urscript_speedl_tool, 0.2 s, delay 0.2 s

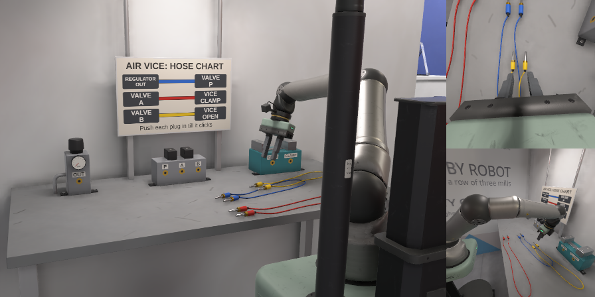R 161 329 1468, -28 93 -24, -74 -5 67, 28. Base. Camera 438, 0 20 98, 100 -2 0

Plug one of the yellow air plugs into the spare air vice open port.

speedl(in_tool([-0.013, 0.015, 0.082, 0.00, 0.11, 0.16]), a=5)
rq_move(190)
set_base([0.000, 0.000, 0.00])
